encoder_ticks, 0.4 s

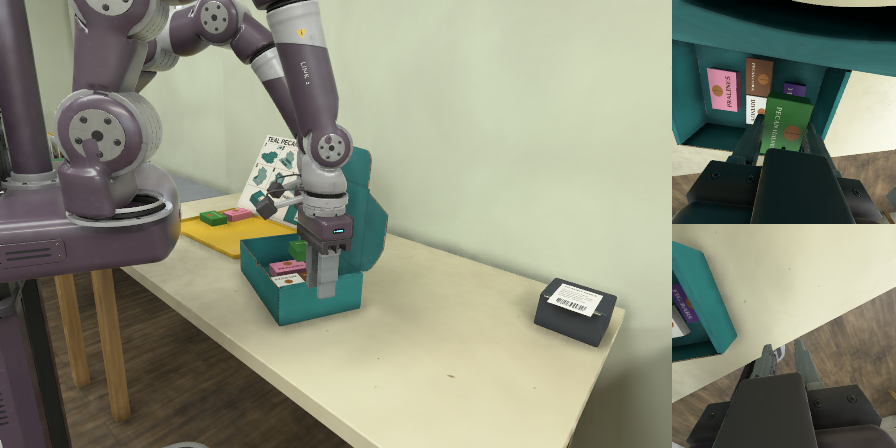R joints 17 10 38 115 0 18 -17, 330 -272 150, 0 0 -100, 0 -100 0, 30. L joints -36 37 25 85 -1 35 35, 409 -62 128, 0 1 -100, -3 -100 -1, 53. Torso joints 740. Base. Camera 64 -799 451, 46 83 -32, 88 -46 5
2242,2157,2480,3354,2047,2250,1854,30,1639,2464,2329,3011,2037,2441,2448,53,740,0,0,2048

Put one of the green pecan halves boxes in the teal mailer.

2243,2158,2479,3353,2050,2251,1851,30,1626,2485,2318,2984,2041,2456,2478,43,740,0,0,2048
